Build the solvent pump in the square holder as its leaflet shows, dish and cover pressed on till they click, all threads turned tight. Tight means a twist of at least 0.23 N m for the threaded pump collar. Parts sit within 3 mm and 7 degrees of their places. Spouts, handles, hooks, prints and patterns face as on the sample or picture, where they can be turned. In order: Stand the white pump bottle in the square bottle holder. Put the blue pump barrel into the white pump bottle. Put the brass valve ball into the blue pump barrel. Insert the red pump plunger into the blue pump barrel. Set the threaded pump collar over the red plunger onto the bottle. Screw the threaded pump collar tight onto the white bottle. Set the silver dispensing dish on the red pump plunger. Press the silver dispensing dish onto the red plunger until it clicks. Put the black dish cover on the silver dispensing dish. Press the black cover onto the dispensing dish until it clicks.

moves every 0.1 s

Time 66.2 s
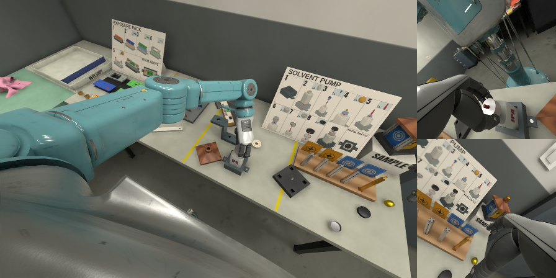C554 R651620294500600500564500577096t515488623i521606624m504606625e628545207 L532639336501600499486501599032t517478624i525431626m507431626e478567324

Lt500501500i500498500m500498500
Lt499502500i500498500m500497500
Lt499505500i499494500m500493500
Lt499504500i499494500
Lt499502500m500497500
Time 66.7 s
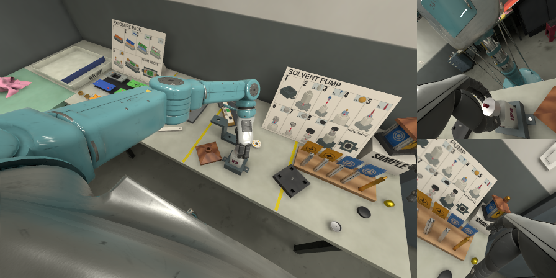C554 R651620294500600500564500577096t515488623i521606624m504606625e628545207 L531639336501600500490500600043t516482624i524425626m507424626e479567323

Lt499500500i500499500
L500500500500498500500
L501501500500487500500i500501500
L500501500500474500500e466502513
L499501500500460500500
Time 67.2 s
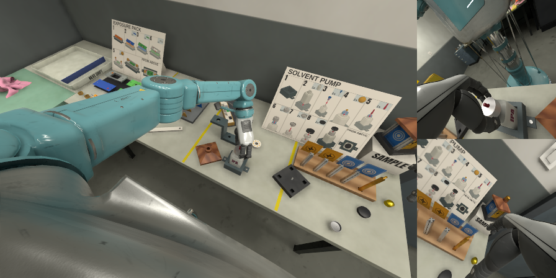C554 R651620294500600500564500577096t515488623i521606624m504606625e628545207 L532639336500600501472499596043t516482624i524424626m507424626e472567326

L499500500500451500500
L500500500499448500500e444498509
L500499500499449499500
L500499499500455499500
L500499499500462499500
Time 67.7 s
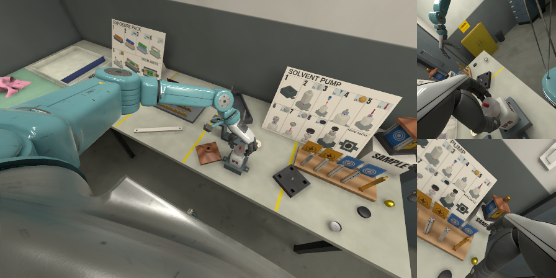C554 R651620294500600500564500577096t515488623i521606624m504606625e628545207 L531639336499600501408499538043t516482624i524424626m507424626e446565331

L500500499499466499500
L500500498499467499500e485505496
L501500498499467500500e484524488
L501501500500466500500e487536482
L500501502501460500500e493542477
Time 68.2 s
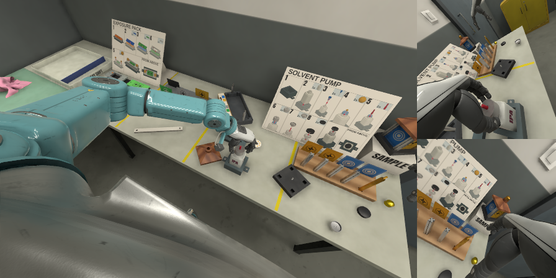C554 R651620294500600500564500577096t515488623i521606624m504606625e628545207 L532639335499600499402499478043t516482624i524424626m507424626e439572327

L500500502501452500500
L500499501501447500500
L500499501501446500500
L501500501500446500500
L501501501500447501500i500501500m500501500e543521480
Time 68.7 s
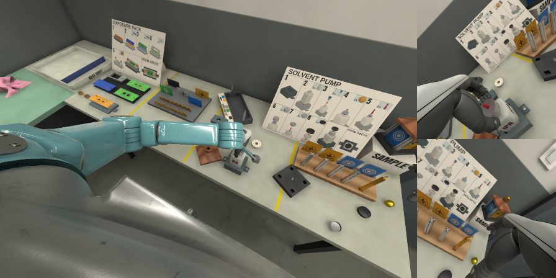C554 R651620294500600500564500577096t515488623i521606624m504606625e628545207 L532639336501600499460500408043t516482624i524424626m507424626e447590315

L500501499501452501500t500495500i500506500m500506500
L500500499501461501500
L500500499500475501500i500506500m500506500
L501500499500489501500t500496500i500504500m500504500
L501500500500506501500i500503499m500503499
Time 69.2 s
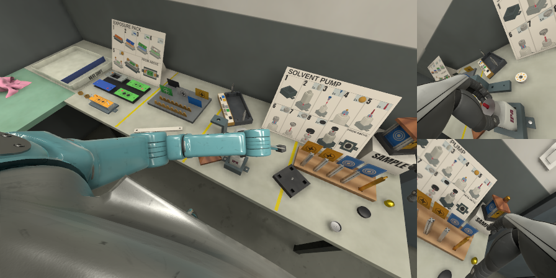C554 R651620294500600500564500577096t515488623i521606624m504606625e628545207 L531639336501600500518500402034t515479624i524430626m507430626e462595308

L500501500500521501500t501487497i499506498m499506497e481494511
L499501500500536500500t502479494i499510497m499510496
L500501500500547500500t501477493m499510496
L500500500500553500500t501477493i499511497m500511496e457479521
L500500500500555500500t501478494
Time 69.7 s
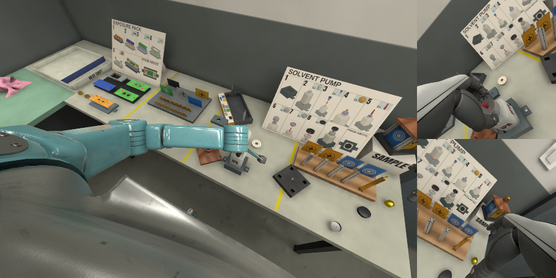C554 R651620294500600500564500577096t515488623i521606624m504606625e628545207 L532639336499600500453500412030t516476624i524432625m506431625e447589316

L500500500499555499500m500512496
L500501500499554499500
L500500500499549499500e493464522
L500500500499542500500
L500500501500538500500
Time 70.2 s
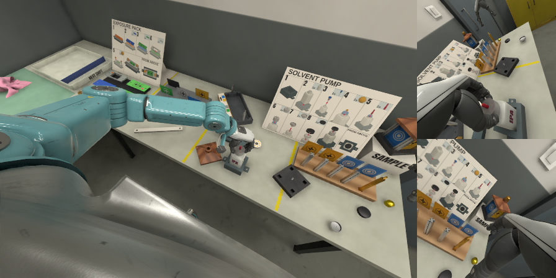C554 R651620294500600500564500577096t515488623i521606624m504606625e628545207 L531639335499600500401499484030t516476624i525432625m506432625e438573327

L500500501500537500500
L500500501500537500500
L500500501499537500500
L500500500499542500500
L501501500500549499500t500479494m500510497
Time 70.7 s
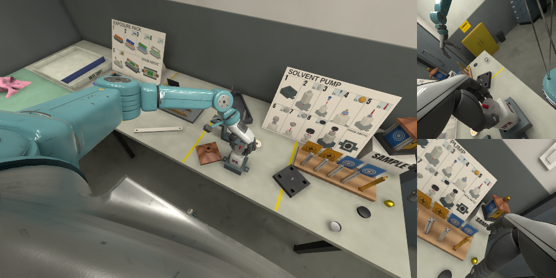C554 R651620294500600500564500577096t515488623i521606624m504606625e628545207 L531639336499600500414499552030t516476624i525432625m506432625e449570329

L501500499500549499500t500490498i499505499m500505499
L501500500500541500500t500501500i500499500m500501500
L501500500500527500500m500499500
Lt500501500i500498500m500498500
L499500500501503500500t499501500i500498500m500498500
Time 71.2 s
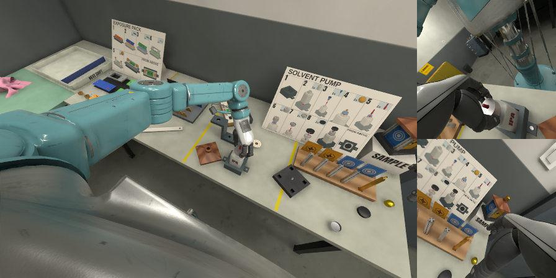C554 R651620294500600500564500577096t515488623i521606624m504606625e628545207 L532639336501600499459501591034t517478624i525430625m506430625e467570326

Lt499503500i500497500m500497500
Lt499505500i500496500m500495500
Lt499503500i499496500
Lm501497500
L500500500500491500500
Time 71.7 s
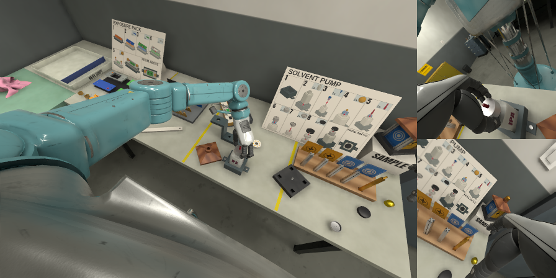C554 R651620294500600500564500577096t515488623i521606624m504606625e628545207 L531639336500600500459500591043t516482624i524425625m506425625e467570326

L500500500500478501500e475500506
L500501500500465501500
L499501500500454500500
L499500500500451499500
L500499500500456499500e465492503
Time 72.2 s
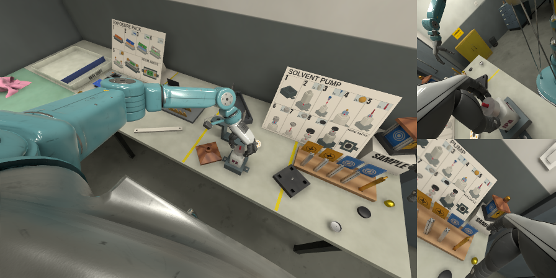C554 R651620294500600500564500577096t515488623i521606624m504606625e628545207 L531640336499600501412499547043t516482624i524425625m507424625e448570329

L500500499500461500500
L500500498499462500500e480507495
L501500498499462499500e482527484
L501500500500461499500e487540476
L500500501501455500500e496543472
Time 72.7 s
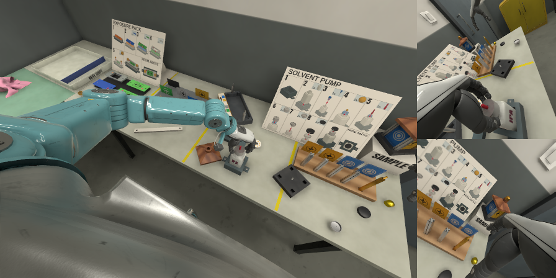C554 R651620294500600500564500577096t515488623i521606624m504606625e629545207 L532639335500600499402500479043t516482624i524425625m507424625e438578324

L500500502501448500500
L500499502501444500500
L500500501500444500500
L500501501500445501500
L500501501501446501500t500497500i500501500m500503500e547518478
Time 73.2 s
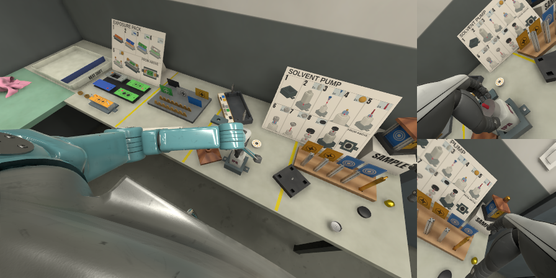C554 R651620294500600500564500577096t515488623i521606624m504606625e628544207 L532639336501600499464500407043t515482624i524425625m507424625e448595310

L501500499501453501500t500495500i500504500m500505500
L500500499500463501500t500495500m500505500
L500501499500478501500t500496500i500504500m500505500
L500501499500493501500t499500500i500504500m500504500
L500501500500511501500t500501500i500504500m500501500
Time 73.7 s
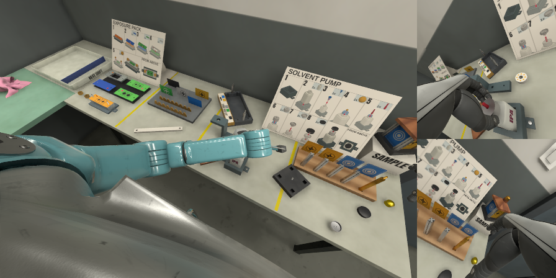C554 R651620294500600500564500577096t515488623i521606624m504606625e628545207 L531639336501600500518500402034t515478624i524429625m507430626e463599303

L500501500500526501500t500493499i500502500m500503499
L500501500500540500500t501483496i499504499m500506497e463490519
L500500500500549500500t502475493i499508498m499511496
L499500500500554500500
L500500500499555500500i499510497m499513496
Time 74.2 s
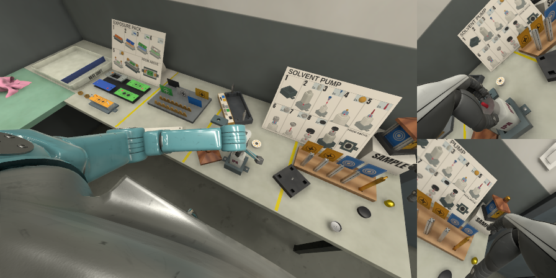C554 R651620294500600500564500577096t515488623i521606624m504606625e628545207 L532640336499600501448500415030t516475624i524431625m506431625e445593312

L500500500499555500500i499511497e471469525
L500500500499555499500
L500500500499550499500t500478494i499510498
L500500501499544499500
L500500501499541500500
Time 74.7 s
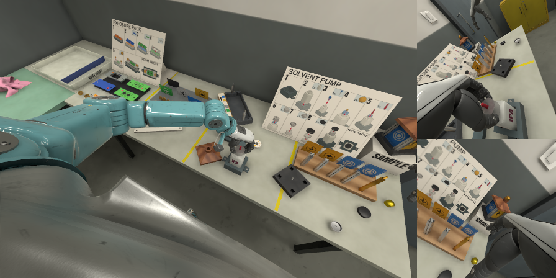C554 R651620294500600500564500577096t515488623i521606624m504606625e628545207 L531640335500600500400500492030t516476624i524432625m505431625e438578324

L500500501500541500500
L500500501500542500500
L501500501500545500500
L501500501500550500500t500479494m501511496
L501500500500549500500t500490498i499504499m500505498
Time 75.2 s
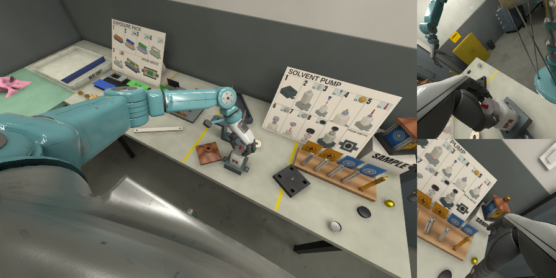C554 R651620294500600500564500577096t515488623i521606624m504606625e628545207 L532640336500600500426500567030t516476624i524431625m506431625e454574327

L500500499500541500500t500501500i500499500m499500500
L500500499500527500500m499499500
Lt500501500i500498500m500498500e516494499
L500500500500503501500t499501500i500498500m500498500
Lt499503500i500497500m500497500
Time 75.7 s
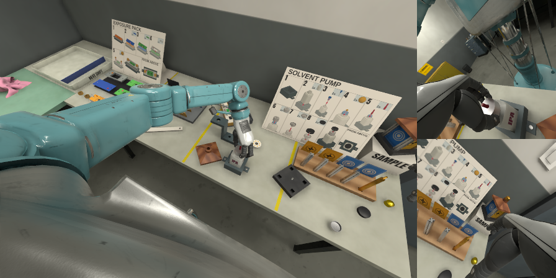C554 R651620294500600500564500577096t515488623i521606624m504606625e628545207 L532640336500600500459500591035t517478624i524429625m505429625e467572325

Lt499505500i500496500m501495500
Lt499504500
Lt499502500
L500500500500492500500
L500500500500479500500
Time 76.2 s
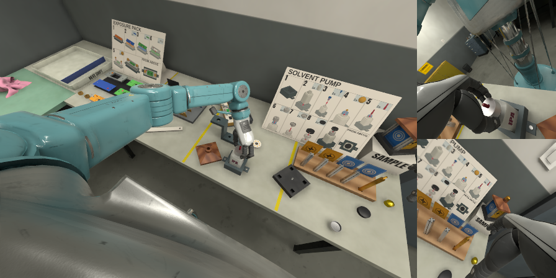C554 R651620294500600500564500577096t515488623i521606624m504606625e628545207 L532640336500600500455500589043t515482624i524425625m506424626e466572326

L499501500500464500500
L499500500500453500500
L499500500500450500500e452500502
L500500500500452500500
L501500499500455499500e470509493
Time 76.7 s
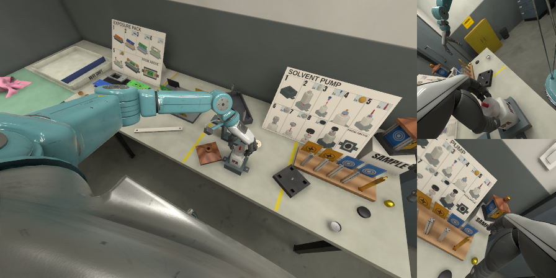C554 R651620294500600500564500577096t515488623i521606624m504606625e628545207 L531640336499600501405498531043t515482624i524425625m506424626e444574327

L501500498500456499500e477527481
L500500498500455499500e486540471
L500500501500451500500e496541467
L500500502500447500500
L500500502500445500500
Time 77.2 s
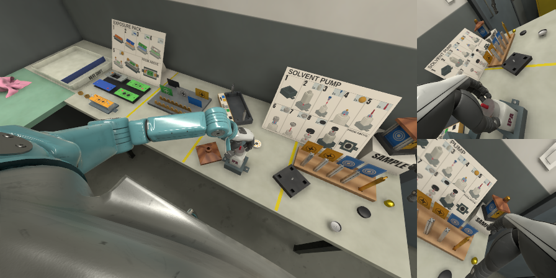C554 R651620294500600500564500577096t515488623i521606624m504606625e628545207 L532640335500600499415500448043t515482624i524425625m506424626e439591313

L500500501501445500500
L500500500501445501500
L500501500500445501500t500498500i500501500m500501500
L500501499500451501500t500495500i500505500m500505500e546510480
L500501499500460502500t500495500
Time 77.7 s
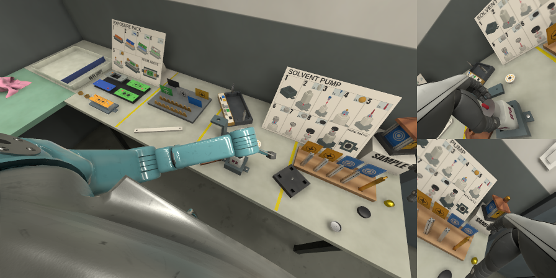C554 R651620294500600500564500577096t515488623i521606624m504606625e628545207 L531640336501600500496500400040t515481624i524426625m506425626e458602299

L500500499500475502500t500495500i500505500m500505500
L500500499500490501500t500501500i500502500
L500501500500508501500t500493499i499503499m500503499
L500501500500523500500t501484496i499507498m500507497
L500501500500537500500t502476493i498510497m500510496
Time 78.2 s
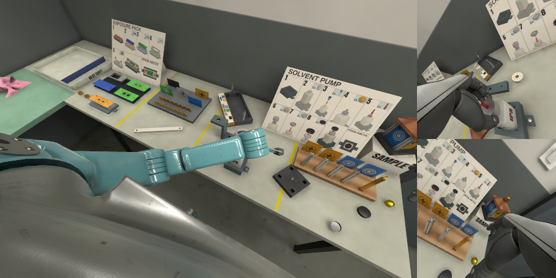C554 R651620294500600500564500577096t515488623i521606624m504606625e628545207 L531640336500600500503500400032t515477624i524430625m506430625e460602298

L500501500500548500500t502478494e456490522
L500500500500553500500t501478494i499511498m500511497
L500500500499555500500
L500500500499555500500
L500501500499555499500
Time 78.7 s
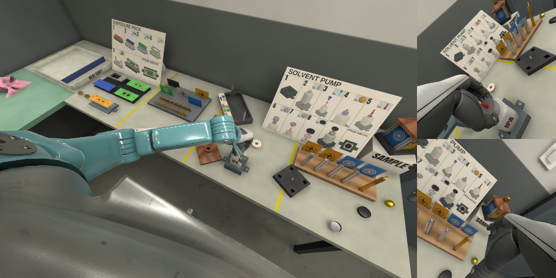C554 R651620294500600500564500577096t515488623i521606624m504606625e628545207 L532640336499600500421499439030t516476624i524431625m506431625e440593311

L500501500499553499500
L499501501499550500500
L500501501500548500500e512473523
L500501501500546500500
L500500501499546500500
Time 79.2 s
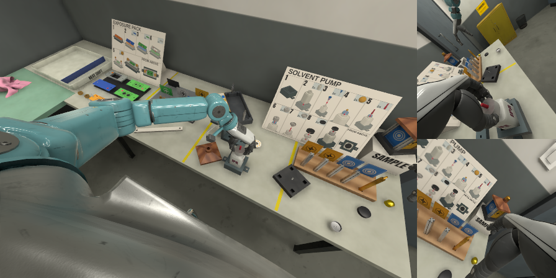C554 R651620294500600500564500577096t515488623i521606624m504606625e628545207 L531640336499600501403499526030t516476624i524431625m506431625e442579323

L501501501499550500500
L501501501499552500500t500483496i498508498m500508497
L501500500500546500500t500494499i499503499m500503499
L501500500500536500500t500501500i500499500m500499500
L500500500500520501500t500501500
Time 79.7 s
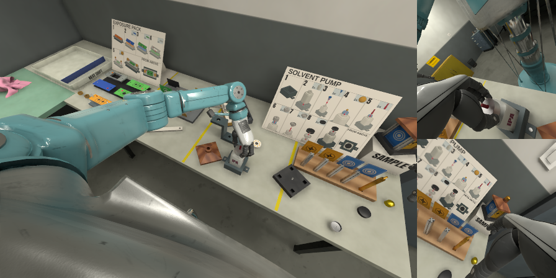C554 R651620294500600500564500577096t515488623i521606624m504606625e628544207 L532640336501600500453501589032t517477624i524430625m506431625e465575324

L500500499500507501500t499502500i500498500m500498500
Lt499502500i500498500m500497500
L500500500t499504500i500495500m500494500
Lt499504500m500495500
Lt499503500m500497500
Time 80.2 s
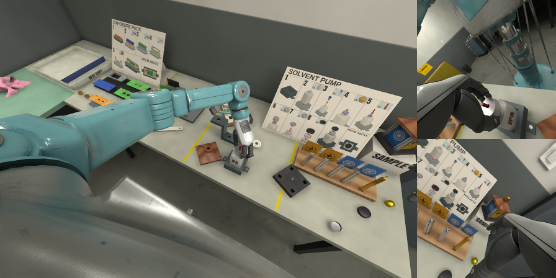C554 R651620294500600500564500577096t515488623i521606624m504606625e628545207 L532640336500600500459500591041t516481624i525426625m506425625e467575324

L500500500500498500500t499501500i499499500
L500500500500487500500
L500501500500474500500
L499501500500460500500e455508502
L499500500500451500500
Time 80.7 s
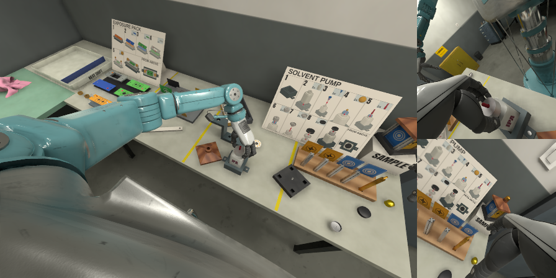C554 R651620294500600500564500577096t515488623i521606624m504606625e628545207 L532640336500600500430499571043t515482624i524425625m506424625e456577324

L499500500500449500500
L500500499500451499500e463512490
L500500498499452499500e473520483
L500500499499453500500
L500500500500452500500
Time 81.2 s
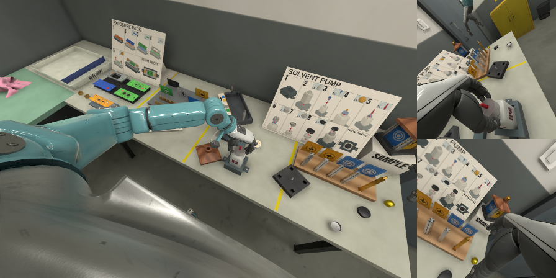C554 R651620294500600500564500577096t515488623i521606624m504606625e628545207 L531640335499600500401499489043t515482624i524424625m506424625e438585319

L501500501501449500500
L501500501501446500500
L500500501500445500500
L500500501500446500500
L500500501501446501500
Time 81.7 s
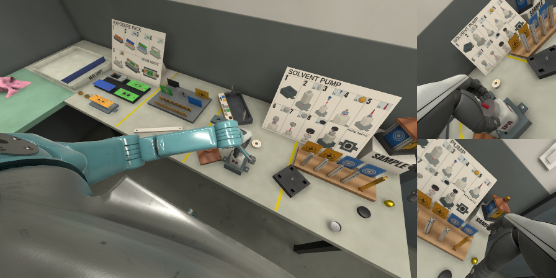C554 R651620294500600500564500577096t515488623i521606624m504606625e628545207 L532640336501600499452500412043t515482624i524424625m506424625e447599305

L500501500501450501500t500495500i500505500m500505500
L500501499500459501500
L500501499500473501500t500495500m500505500
L500500499500487501500t500496500i500505500m500505500
L500500500500504501500i500501500m500501500
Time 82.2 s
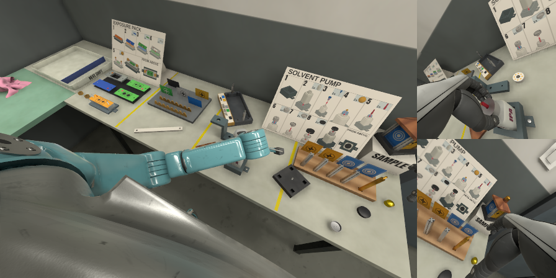C554 R651620294500600500564500577096t515488623i521606624m504606625e628545207 L531640336501600500513500401034t515478624i524429625m506429625e463603296

L500500500500520501500t501489498i500505499m500504499e481497511
L500501500500535501500t502481495i499508498m500507497
L500501500500546500500t502479494i499510498m500509497
L500501500500553500500t501479493i499510497m500510496
L500501500499555500500t501478494i498513497m500512496e460477529
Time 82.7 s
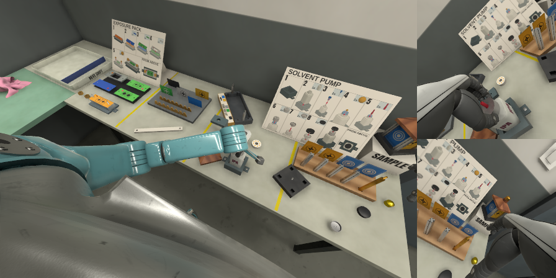C554 R651620294500600500564500577096t515488623i521606624m504606625e628545207 L532640336499600501449500414030t516475624i524430625m506430625e447599305

L500501500499555500500
L500501500499555499500
L500501500499553499500
L499501501499549499500
L500501501499547500500t500476493i499511497m500510497
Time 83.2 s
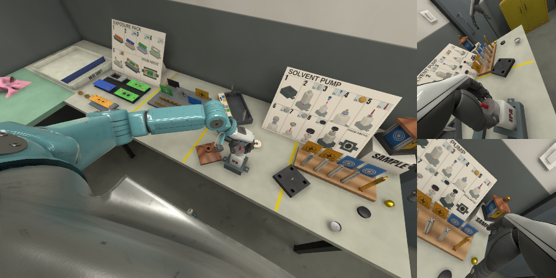C554 R651620294500600500564500577096t515488623i521606624m504606625e628545207 L531640335500600500400500493030t516476624i524432625m506432625e438584320

L500501501500547500500
L500500501500547500500
L501500501499550500500
L501501501499553500500t500480495i498509498m500509497
L501500500500548500500t500492498i499504499m500504499
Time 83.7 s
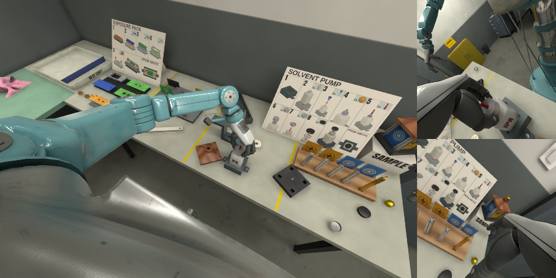C554 R651620294500600500564500577096t515488623i521606624m504606625e628545207 L532640336500600500433500574030t516476624i524431625m506431625e457578324

L500500499500539500500t500501500i500499500m500499500
L500500499500524500500t500501500
Lt499501500i500498500m500498500
Lt499502500i500498500m500498500
L500500500t499504500i500496500m500495500
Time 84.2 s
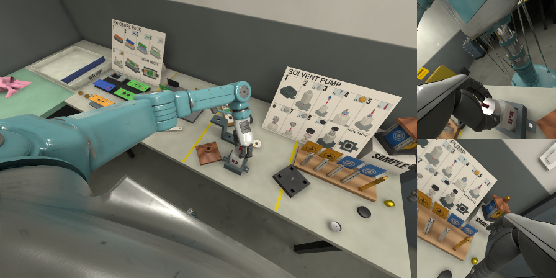C554 R651620294500600500564500577096t515488623i521606624m504606625e628545207 L531640336501600500464500593035t516478624i524428625m506429625e469575323

Lt499504500i500495500m500495500
Li500497500
hold
L500500500500490500500e489501504
L500500500500478500500
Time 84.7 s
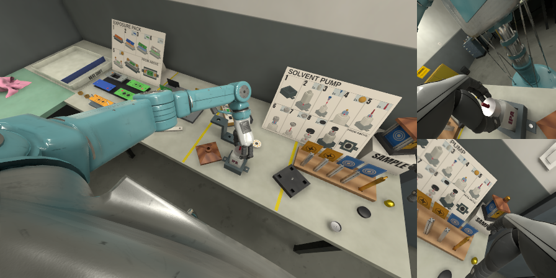C554 R651620294500600500564500577096t515488623i521606624m504606625e628545207 L532640336500600500459500591043t516482624i524424625m506424625e467575324

L499501500500465500500
L500501500500455500500
L500500500500451500500
L500499500499452499500
L500499500499453499500
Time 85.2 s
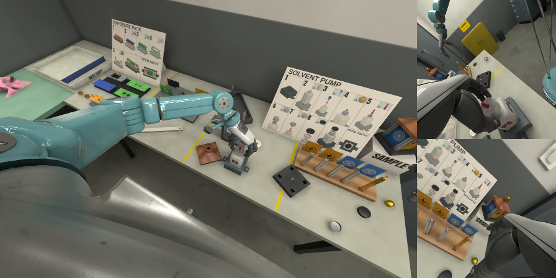C554 R651620294500600500564500577096t515488623i521606624m504606625e628545207 L532641336499600501407499536043t516482624i524424625m506424625e445580323

L500500499499454500500
L500500498500454500500
L500500499500453500500e492523480
L501500501500451499500
L501500501500450500500
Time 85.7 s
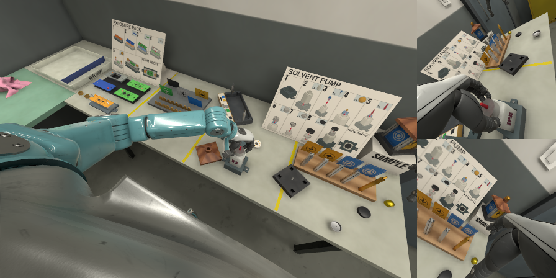C554 R651620294500600500564500577096t515488623i521606624m504606625e628545207 L532641335500600499412500453043t515482624i524424625m506424625e438589315

L500500501501449500500
L500501501501449501500
L500501501500449501500e539520477
L500500501500449501500
L500500500500453501500t500494500i499505500m500505500
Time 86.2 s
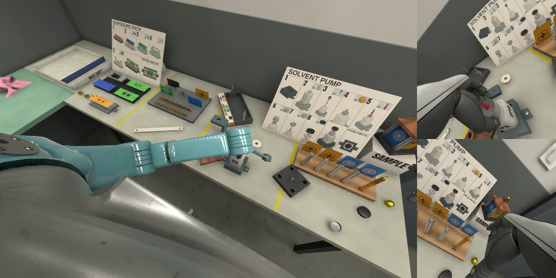C554 R651620294500600500564500577096t515488623i521606624m504606625e628545207 L532640336501600500485500401043t515482624i524424625m506424625e455601302

L500501499500461501500
L500501499500472502500i500505500m500505500
L500501499500486501500t499500500i500505500m500505500
L500500500500502501500t500493499i500503499m500503499e497498504
L499500500500519501500t502480495i499509498m500509497e481498511
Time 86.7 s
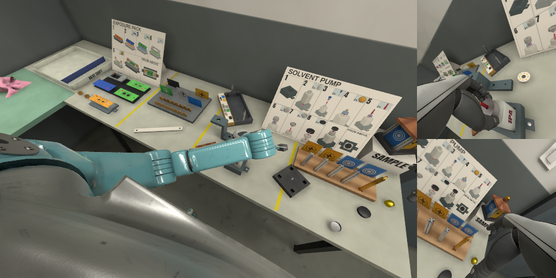C554 R651620294500600500564500577096t515488623i521606624m504606625e628545207 L532640336500600500524500403033t515478625i524431625m506430625e466602297

L500500500500533500500t503467489i498514496m500513495
L500501500500545500500t503466487i498515495m499515494
L500501500500552500500t503466487i498517495m499517493
L499500500500555500500t502468488m499517494e455480527
L499500500499555500500t502469489i498516495m500516494
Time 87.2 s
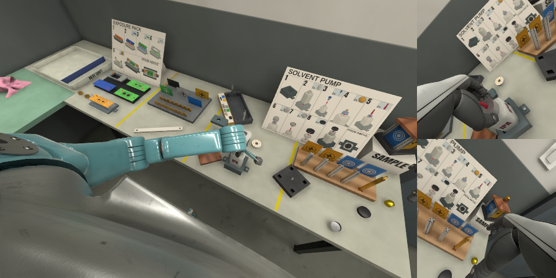C554 R651620294500600500564500577096t515488623i521606624m504606625e628545207 L532641336499600501446500416029t516475624i524431625m505430625e445597308

L500501500499555500500t502472490i498515496m500514495
L500501500499553499500t501475492i498513497m500513496
L499501501499549499500t501478493i499511497m500511496
L500501502499546499500t500480494i499510498m500510497
L500500502500545500500t500482495i499509498m500509497e513476520
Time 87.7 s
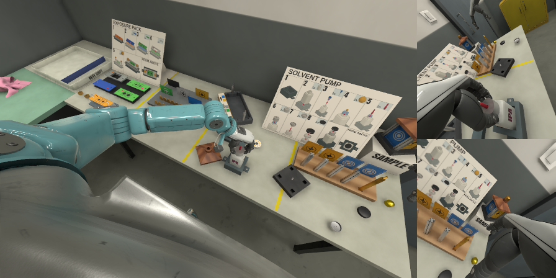C554 R651620294500600500564500577096t515488623i521606624m504606625e628545207 L531641335499600500400499493030t516475624i524432625m506430625e438582321

L500500502500544500500
L501500501499541499500
L501500500499537499500t500480495
L501500500500528500500t500478494i499511498m500510497
L501500500500514500500t500476493i499512497m500511496
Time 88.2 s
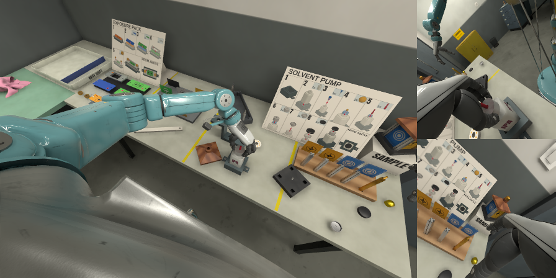C554 R651620294500600500564500577096t515488623i521606624m504606625e628544207 L531640336500600500418500558030t518475624i524431625m506431625e450577325

L501500500t498477493
Li498512497
Lt497479494i498511497m500509497
L501500500500505500500t496480494i499510497
L501500500500512500500
